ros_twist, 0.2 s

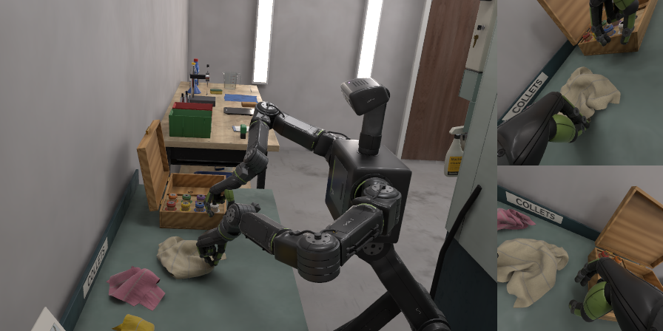R 471 -75 107, 4 16 -99, 97 -26 0, 34, tips 15 22 124, 24 71 125, 7 72 125, -10 40 66, -22 39 59. L 479 125 50, -5 -5 -100, -82 57 1, 0, tips 14 -44 124, 24 -45 124, 5 -50 125, -10 -43 56, -22 -42 51. Base. Camera 484 1286 792, -7 -93 -35, -100 5 7

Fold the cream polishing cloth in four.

right_twist: {linear: {x: -0.017, y: 0.056, z: -0.009}, angular: {x: -0.05, y: 0.02, z: -0.06}}
right_gripper: {position: 0.035}
right_thumb: {thumb_x: 0.000, thumb_y: 0.000, thumb_z: 0.000}
right_index: {index_x: 0.000, index_y: 0.000, index_z: 0.000}
right_middle: {middle_x: 0.000, middle_y: 0.000, middle_z: 0.000}
right_ring: {ring_x: 0.000, ring_y: 0.000, ring_z: 0.000}
right_little: {little_x: 0.000, little_y: 0.000, little_z: 0.000}
left_twist: {linear: {x: 0.000, y: 0.046, z: 0.028}, angular: {x: -0.27, y: 0.13, z: 0.12}}
left_gripper: {position: 0.000}
left_thumb: {thumb_x: 0.000, thumb_y: 0.000, thumb_z: 0.000}
left_index: {index_x: 0.000, index_y: 0.000, index_z: 0.000}
left_middle: {middle_x: 0.000, middle_y: 0.000, middle_z: 0.000}
left_ring: {ring_x: 0.000, ring_y: 0.000, ring_z: 0.000}
left_little: {little_x: 0.000, little_y: 0.000, little_z: 0.000}
cmd_vel: {linear: {x: 0.000, y: 0.000}, angular: {z: 0.00}}
